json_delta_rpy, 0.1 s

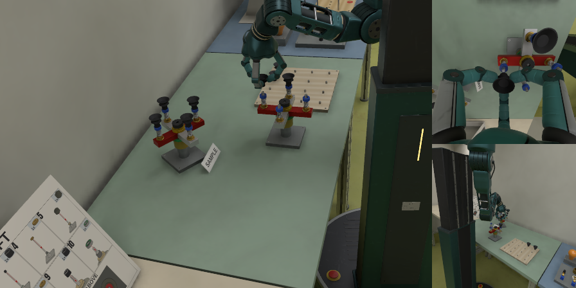R 1 397 183, 0 0 -100, -68 -74 0, 23, tips 0 -21 136, 17 10 136, -16 9 136. Base. Camera -1213 316 877, 79 15 -59, 10 -99 -12

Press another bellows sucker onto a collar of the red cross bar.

{"arm": {"position": {"x": 0.4, "y": 0.4, "z": -6.2}, "grip": 0.13}}
